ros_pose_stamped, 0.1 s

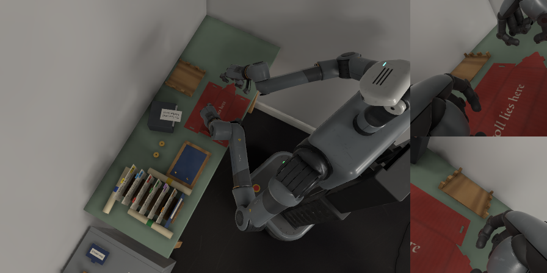R 560 -10 848, 0 1 -100, 97 26 1, 17, tips 17 23 108, 26 69 108, 6 44 75, -13 40 67. L 493 169 841, 6 -12 -99, -98 19 -9, 17, tips 17 -23 107, 26 -69 109, 6 -43 75, -13 -40 67. Base. Camera 100 537 2267, 23 -19 -95, -66 -76 -1
right_pose: {position: {x: 0.5596, y: -0.0103, z: 0.8481}, orientation: {x: -0.610, y: -0.793, z: -0.006, w: 0.004}}
right_gripper: {position: 0.0167}
right_thumb: {thumb_x: 0.0174, thumb_y: 0.0230, thumb_z: 0.1080}
right_index: {index_x: 0.0260, index_y: 0.0686, index_z: 0.1084}
right_middle: {middle_x: 0.0056, middle_y: 0.0439, middle_z: 0.0751}
right_ring: {ring_x: -0.0131, ring_y: 0.0403, ring_z: 0.0667}
left_pose: {position: {x: 0.4934, y: 0.1691, z: 0.8407}, orientation: {x: 0.632, y: -0.772, z: 0.068, w: 0.015}}
left_gripper: {position: 0.0168}
left_thumb: {thumb_x: 0.0174, thumb_y: -0.0231, thumb_z: 0.1070}
left_index: {index_x: 0.0260, index_y: -0.0694, index_z: 0.1088}
left_middle: {middle_x: 0.0056, middle_y: -0.0435, middle_z: 0.0750}
left_ring: {ring_x: -0.0131, ring_y: -0.0399, ring_z: 0.0666}
base: {forward: 0.0000, left: 0.0000, turn_left: 0.000}

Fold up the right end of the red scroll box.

right_pose: {position: {x: 0.5655, y: -0.0283, z: 0.8495}, orientation: {x: -0.653, y: -0.757, z: 0.002, w: -0.002}}
right_gripper: {position: 0.0171}
right_thumb: {thumb_x: 0.0171, thumb_y: 0.0229, thumb_z: 0.1083}
right_index: {index_x: 0.0259, index_y: 0.0687, index_z: 0.1084}
right_middle: {middle_x: 0.0056, middle_y: 0.0437, middle_z: 0.0756}
right_ring: {ring_x: -0.0131, ring_y: 0.0403, ring_z: 0.0660}
left_pose: {position: {x: 0.4976, y: 0.1611, z: 0.8365}, orientation: {x: 0.587, y: -0.805, z: 0.079, w: 0.022}}
left_gripper: {position: 0.0165}
left_thumb: {thumb_x: 0.0173, thumb_y: -0.0230, thumb_z: 0.1070}
left_index: {index_x: 0.0260, index_y: -0.0694, index_z: 0.1086}
left_middle: {middle_x: 0.0056, middle_y: -0.0434, middle_z: 0.0750}
left_ring: {ring_x: -0.0134, ring_y: -0.0397, ring_z: 0.0665}
